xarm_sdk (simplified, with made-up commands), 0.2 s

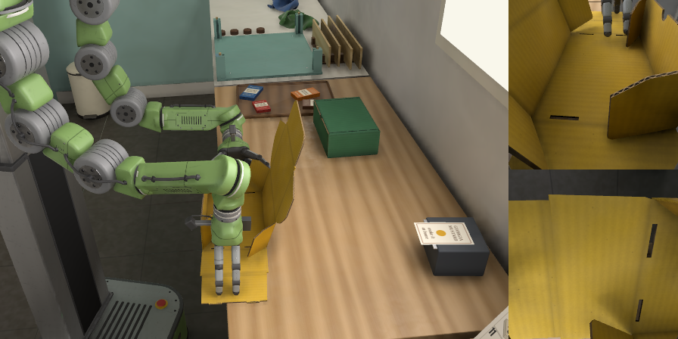R 522 -249 871, -10 7 -99, -27 96 9, 126, tips 18 -93 133, 18 93 134, -18 90 137, -18 -94 133. L 487 32 902, 28 -92 -26, -96 -29 -2, 126, tips 18 92 135, 18 -92 135, -18 -92 135, -18 91 135. Base. Camera 790 -1114 1711, -18 82 -55, 98 19 -3
right.set_servo_cartesian([521.9, -249.0, 871.1, 174.6, -4.5, -163.8])
right.set_gripper_position(850)
right.move_thumb(18.4, -93.3, 132.6)
right.move_index(18.4, 93.2, 133.9)
right.move_middle(-18.4, 89.6, 136.9)
right.move_ring(-18.4, -94.4, 133.3)
left.set_servo_cartesian([486.5, 32.3, 902.2, -175.4, -75.0, -77.7])
left.set_gripper_position(850)
left.move_thumb(18.4, 92.0, 134.6)
left.move_index(18.4, -92.0, 134.9)
left.move_middle(-18.4, -91.5, 134.8)
left.move_ring(-18.4, 91.3, 135.1)
base.move(0.0, 0.0, 0.0)

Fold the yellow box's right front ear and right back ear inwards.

right.set_servo_cartesian([517.9, -244.0, 864.5, 173.3, -4.9, -163.1])
right.move_thumb(18.4, -95.8, 130.8)
right.move_index(18.4, 99.4, 129.1)
right.move_middle(-18.4, 90.9, 136.0)
right.move_ring(-18.4, -90.6, 135.6)
left.set_servo_cartesian([487.0, 31.5, 901.9, -175.4, -74.9, -77.8])
left.move_thumb(18.6, 90.1, 136.0)
left.move_index(18.4, -89.4, 136.2)
left.move_middle(-18.4, -91.6, 134.7)
left.move_ring(-18.4, 91.0, 134.9)
